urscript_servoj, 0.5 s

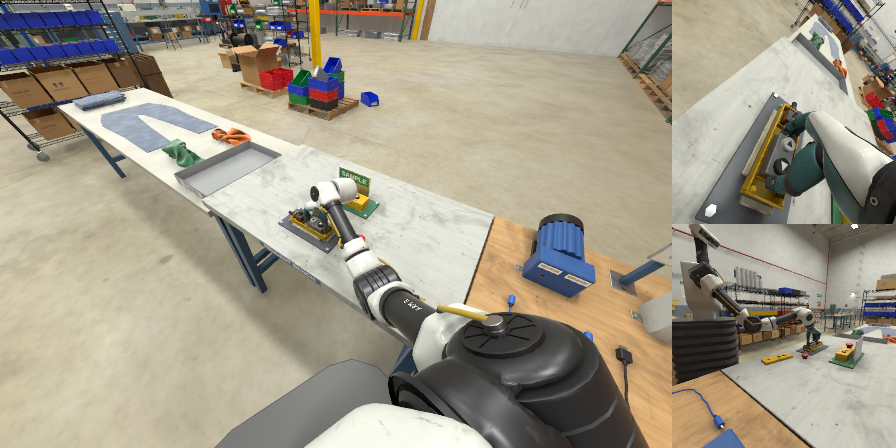R joints 36 11 73 26 -75 -26, 617 -278 46, 0 0 -100, 92 38 1, 62, tips 15 6 124, 24 82 125, 6 83 125, -10 43 56, -22 42 51. Torso joints 423. Base. Head -30 45. Camera 66 -45 648, 61 -35 -71, -50 -87 0
servoj([0.6290, 0.1984, 1.2660, 0.4480, -1.3037, -0.4498])
rq_move(91)
set_thumb([0.015, 0.006, 0.124])
set_index([0.024, 0.082, 0.125])
set_middle([0.006, 0.083, 0.125])
set_ring([-0.010, 0.043, 0.056])
set_little([-0.022, 0.042, 0.051])
set_torso([0.423])
set_base([0.000, 0.000, 0.0000])
set_head([-0.5238, 0.7858])

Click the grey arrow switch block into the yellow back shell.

servoj([0.6294, 0.1974, 1.2485, 0.4481, -1.2894, -0.4565])
rq_move(36)
set_thumb([0.015, -0.004, 0.124])
set_index([0.024, 0.095, 0.125])
set_middle([0.006, 0.095, 0.125])
set_ring([-0.010, 0.042, 0.059])
set_little([-0.021, 0.040, 0.053])
set_head([-0.5212, 0.7863])
